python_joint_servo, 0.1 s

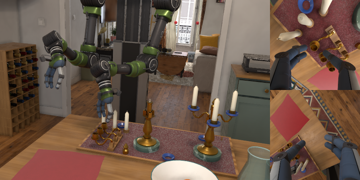R joints 13 3 118 40 -86 114, 542 -252 254, 34 -2 -94, -52 -83 -17, 51, tips 0 -35 145, 12 33 146, -12 33 146. L joints -33 16 82 -35 -89 -106, 517 -2 113, -4 -4 -100, 72 69 -6, 42, tips 0 30 145, 12 -29 146, -12 -30 146. Torso joints 679. Base. Camera 1687 325 632, -94 -15 -30, -18 98 6
right.servo_j([0.228, 0.058, 2.060, 0.694, -1.500, 1.998])
right.gripper.move(0.051)
right.move_thumb(0.000, -0.035, 0.145)
right.move_index(0.012, 0.033, 0.146)
right.move_middle(-0.012, 0.033, 0.146)
left.servo_j([-0.571, 0.283, 1.427, -0.611, -1.553, -1.850])
left.gripper.move(0.042)
left.move_thumb(0.000, 0.030, 0.145)
left.move_index(0.012, -0.029, 0.146)
left.move_middle(-0.012, -0.030, 0.146)
torso.move(0.679)
base.move(0.000, 0.000, 0.000)

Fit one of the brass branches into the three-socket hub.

left.servo_j([-0.571, 0.282, 1.404, -0.611, -1.533, -1.835])
left.gripper.move(0.037)
left.move_thumb(0.000, 0.026, 0.145)
left.move_index(0.012, -0.025, 0.146)
left.move_middle(-0.012, -0.025, 0.146)
